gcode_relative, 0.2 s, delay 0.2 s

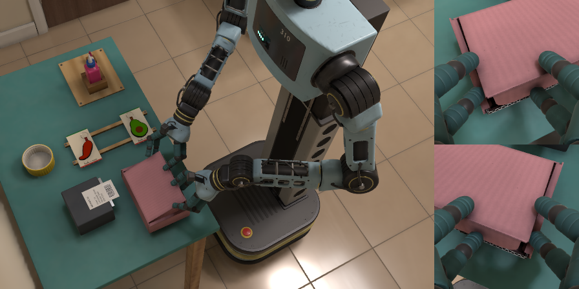R 426 -33 95, 67 26 -69, 33 -94 -3, 51, tips 19 -36 131, 19 32 131, -19 29 131, -19 -31 131. L 433 99 95, 64 -33 -70, -44 -90 3, 51, tips 20 35 131, 19 -32 131, -19 -29 131, -19 31 131. Base. Camera 757 658 1574, -30 -39 -87, -86 51 7

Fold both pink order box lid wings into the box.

T1 G91 G1 X-4.2 Y-2.8 Z-8.6 A-1.4 B2.5 C-0.1 S30.5
T1 M100 (thumb) 0.0 9.1 -1.0
T1 M100 (index) 0.0 -14.6 -2.2
T1 M100 (middle) 0.0 -6.5 -1.7
T1 M100 (ring) 0.0 11.7 -2.0
T2 G91 G1 X-3.4 Y3.9 Z-8.4 A1.5 B2.8 C0.0 S37.7
T2 M100 (thumb) 0.5 -4.6 -1.1
T2 M100 (index) 0.0 11.9 -1.9
T2 M100 (middle) 0.0 6.0 -1.4
T2 M100 (ring) 0.0 -9.1 -1.9
